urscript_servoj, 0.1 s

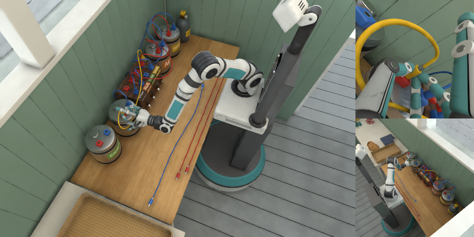R joints -50 47 109 49 -72 69, 621 390 224, 100 7 -3, 7 -100 5, 11, tips 0 -14 145, 101 -32 139, 6 12 144, -5 12 145, -117 -37 125. Torso joints 667. Base. Camera 66 958 1395, 20 -47 -86, -92 -38 0
servoj([-0.8742, 0.8192, 1.9051, 0.8620, -1.2622, 1.2120])
rq_move(238)
set_thumb([0.000, -0.014, 0.145])
set_index([0.101, -0.032, 0.139])
set_middle([0.006, 0.012, 0.144])
set_ring([-0.005, 0.012, 0.145])
set_little([-0.117, -0.037, 0.125])
set_torso([0.667])
set_base([0.000, 0.000, 0.0000])

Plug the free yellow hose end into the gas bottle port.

servoj([-0.8720, 0.8372, 1.8984, 0.8530, -1.2831, 1.1894])
rq_move(225)
set_thumb([0.000, 0.020, 0.117])
set_middle([-0.007, -0.013, 0.123])
set_ring([0.007, -0.015, 0.123])
set_little([-0.115, -0.025, 0.129])
set_base([0.000, 0.000, -0.0001])
